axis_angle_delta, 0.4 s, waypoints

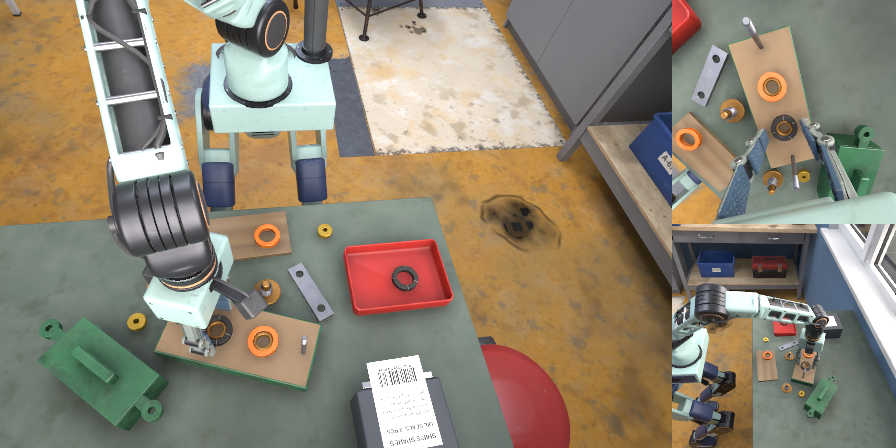R 576 -81 64, 0 0 -100, 94 -34 0, 58. Base. Camera 798 15 660, -53 15 -84, 13 99 9

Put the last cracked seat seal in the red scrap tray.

position: 0.1 0.1 -1.3; rotation: 0.54 0.83 -0.13 0.4
base: 0.0 0.0 0.0
